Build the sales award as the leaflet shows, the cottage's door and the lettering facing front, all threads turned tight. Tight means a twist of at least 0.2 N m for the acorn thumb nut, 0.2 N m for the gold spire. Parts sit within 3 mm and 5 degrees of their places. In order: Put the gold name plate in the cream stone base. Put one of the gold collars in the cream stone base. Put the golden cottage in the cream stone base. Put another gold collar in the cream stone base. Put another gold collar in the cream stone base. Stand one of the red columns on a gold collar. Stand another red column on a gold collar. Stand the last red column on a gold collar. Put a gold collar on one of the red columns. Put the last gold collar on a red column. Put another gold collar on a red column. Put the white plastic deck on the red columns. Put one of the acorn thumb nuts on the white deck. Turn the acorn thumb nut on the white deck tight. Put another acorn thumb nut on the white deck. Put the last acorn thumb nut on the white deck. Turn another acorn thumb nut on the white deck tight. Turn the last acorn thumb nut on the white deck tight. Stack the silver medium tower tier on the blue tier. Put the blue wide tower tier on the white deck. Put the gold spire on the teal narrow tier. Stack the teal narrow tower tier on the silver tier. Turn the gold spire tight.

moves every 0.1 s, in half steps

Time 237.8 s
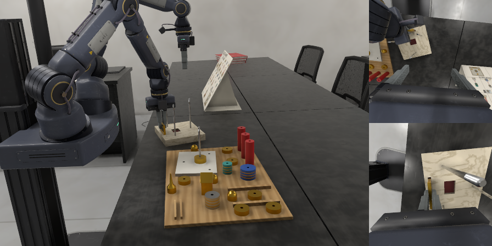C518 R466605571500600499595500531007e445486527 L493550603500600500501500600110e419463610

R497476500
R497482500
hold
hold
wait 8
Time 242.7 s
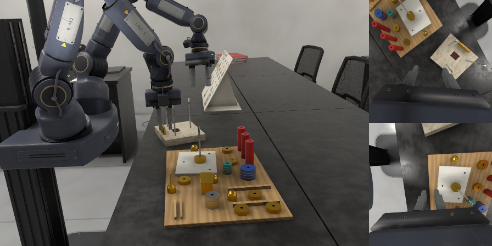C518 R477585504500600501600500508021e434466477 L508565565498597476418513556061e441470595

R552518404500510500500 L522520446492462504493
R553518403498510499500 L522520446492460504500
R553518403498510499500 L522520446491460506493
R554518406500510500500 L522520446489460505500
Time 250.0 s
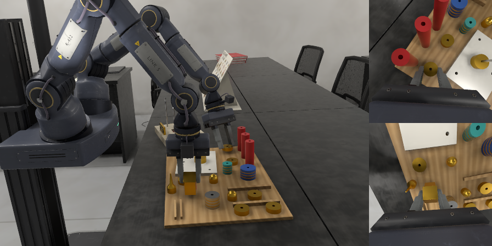C518 R494603452500600500600500494033e447482456 L527609523522590462413500450035e466498567

R493444534500474500500 L498404503
R493458547499464502500 L496392505500502500500
R494472550500460500500 L493392513500504500500
R492480551500460500500 L484404535500510500500
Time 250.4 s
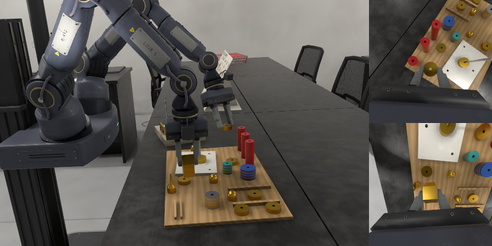C518 R493595460500600500599500516033e442476458 L526589524521590462413500452035e457486567

R491480553500458500500e490492503 L471420560500516500500
R492480551500460500500 L457450583500524500500
R492480551500460500500 L452468594500528500500
R494482552500460500500 L450480600499530502500
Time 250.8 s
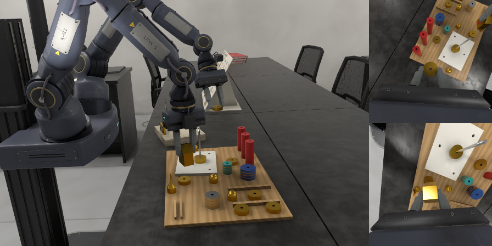C518 R492591470500600500590500544033e440474459 L519577539516590459406501465035e450476581

R494482552500458500500 L450482600499530502500
R492482551500458500500 L450484600500528500500
R492480551500458500500 L450484600500528500500
R492480551500458500500 L449484601502530501500
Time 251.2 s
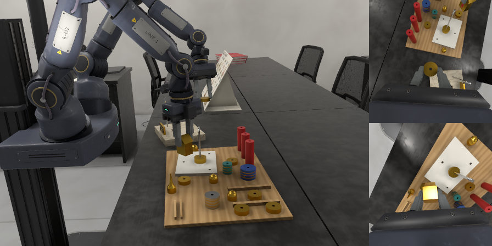C518 R491588481500600500573500569033e439473461 L509574559507590456401501485035e444472596

R492480551500460500500 L449484601502530501500
R492482549501460498500 L450484600502530501500
R492482549501460498500 L450482600500528500500
R492482551500458500500 L449482601500530500500
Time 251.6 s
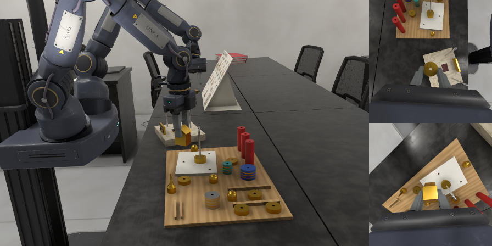C518 R489584491501600500550500587033e438472463 L499570580498590456400501506035e438470607

R492480551500460500500 L450482600500530500500
R494482550500460500500 L450484600502530501500
R494482550500458500500 L450484600502528501500
R494482550500458500500 L451484598502528501500
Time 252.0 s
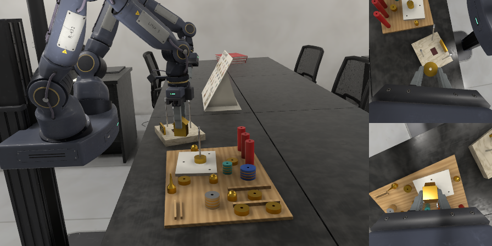C518 R488580501500600500523500597033e439472466 L489567600489590458404501526035e432469613

R491480550500460500500 L452484596499528502500
R491480550502460501500 L461486578500524500500
R492482549502460501500 L471490553500516500500
R495482548500458500500 L484494528502508501500
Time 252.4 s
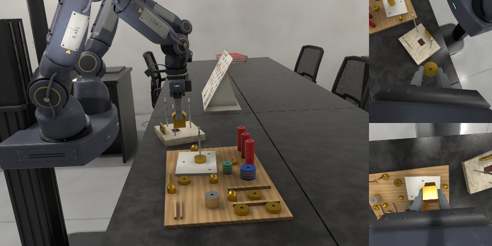C518 R487577512500600500494500600033e440472468 L481564617482590460409501542035e429469617

R494482550500458500500
R492482551500460500500
R492482549501460498500e515508511
R492480549501460498500
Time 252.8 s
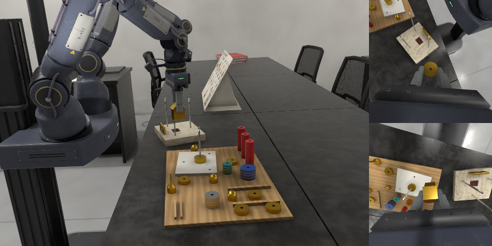C518 R486574521500600500469500595033e443473471 L481564618481590460410500543035e429470618

R493482547500460500500
R494482550500458500500
R492482549500458500500
R492480549500458500500
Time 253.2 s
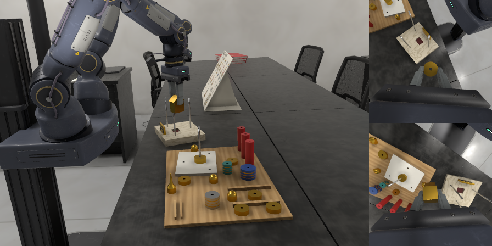C518 R485570532500600500439500580033e446474475 L481564618481590460409500543035e429470618

R492480549500460500500
R492482549500460500500
R492482549501460498500
R492482549501460498500
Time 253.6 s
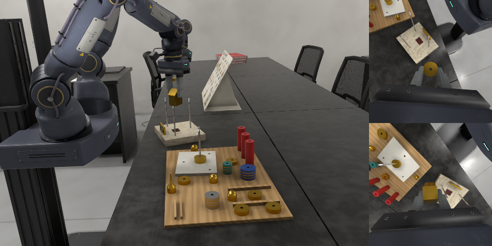C518 R483566543500600500419500559033e449476480 L481564618481590460409500543035e429470618

R493480547500460500500
R494480550500458500500
R492482549500460500500
R492482549500460500500
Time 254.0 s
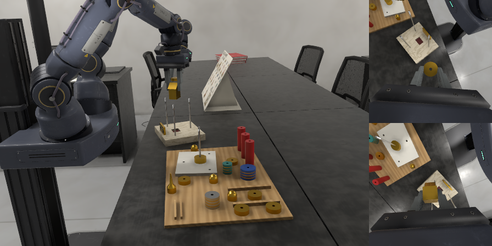C518 R482563552500600500407500536033e452478485 L481564618481590460409500543035e429470618

R492482549500458500500
R492482549500460500500
R492480549501460498500e518520530
R493480547503460500500
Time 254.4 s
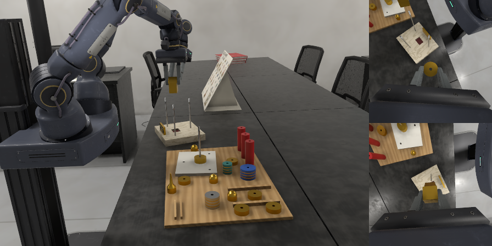C518 R481559563500600500400500505033e455481492 L481564618481590460409500543035e429470618

R493484547502458501500
R493496547500460500500
R492514546500462500500
R494546533501472498500
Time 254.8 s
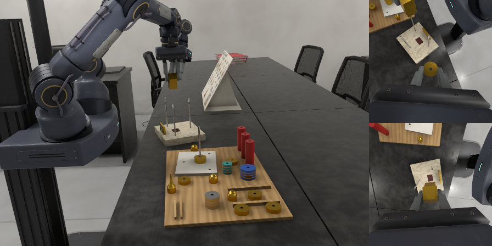C518 R480558573500600500403500476033e458485499 L481564618481590460409500543035e429470618

R494572518501484498500
R496574505
R498560499500498500500
R500550497
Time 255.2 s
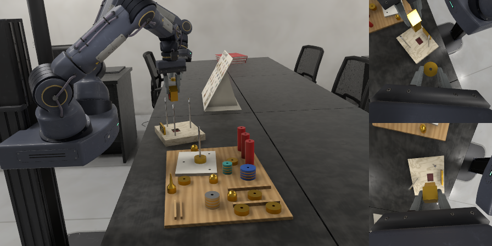C518 R479572576500600500405500469033e461491503 L481564618481590460409500543035e429470618

R498552496
R497552498
R498552499
R498552499
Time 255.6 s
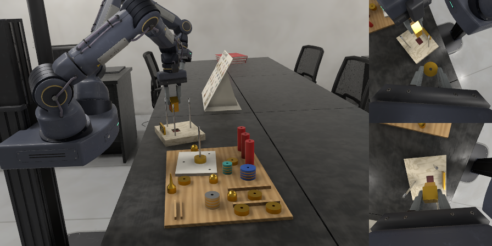C518 R479583576500600500405500469033e464495505 L481564618481590460409500543035e429470618

R498550499e517528507
R498552499
R498550499
R498548496
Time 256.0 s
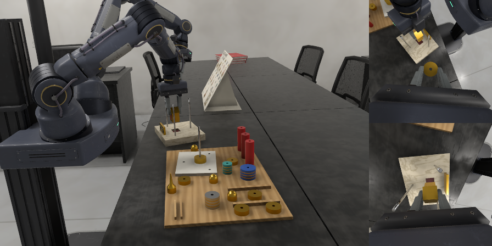C518 R479593576500600500405500469033e467500507 L481564618481590460409500543035e429470618

R498540499
R498524499
R498508499
hold
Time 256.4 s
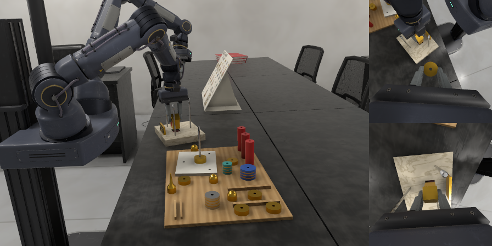C518 R479600576500600500405500469033e468503509 L481564618481590460409500543035e429470618

hold
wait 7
R498498496 L498498496
R499498494
L498498496
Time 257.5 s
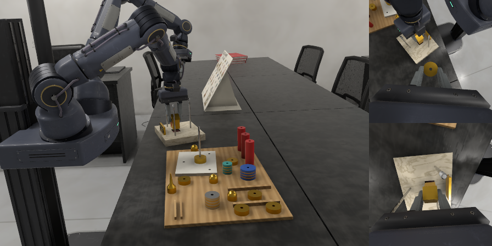C518 R479600576500600500405500469033e468503508 L481564618481590460409500543035e429469618

L498498496
hold
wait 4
R498510499
R500520500500500497500
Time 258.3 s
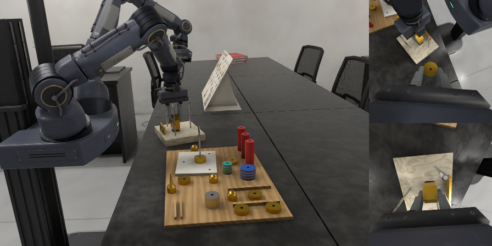C518 R479601576500600500405500469033e468503508 L481564618481590460409500543035e429469618

R500522500
R498516499
R498510499
hold
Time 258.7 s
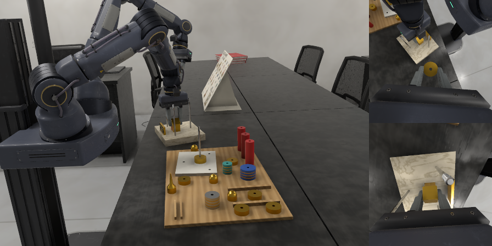C518 R479605576501600500405501469033e468505510 L481564618481590460409500543035e429469618

R498498499
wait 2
R498500499
R498502499500500500513
hold
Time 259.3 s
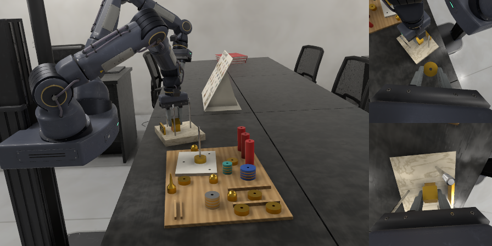C518 R480605576501600500405501469033e468505510 L481564618481590460409500543035e429469618

hold
hold
hold
hold
R500496497 L496498495
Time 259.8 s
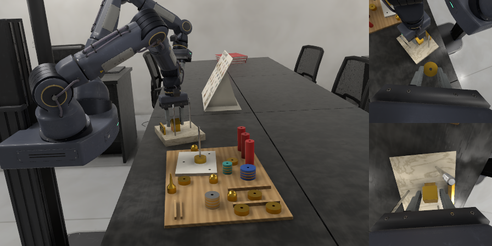C518 R480605576501600500405501469046e468505510 L481564618481590460409500543035e429469618

R500476497 L493498483500496500500
R497454493 L486496465500490500500
R495432476498502499500 L476496441500482500500
R494426451496504499500 L469498423500474497500
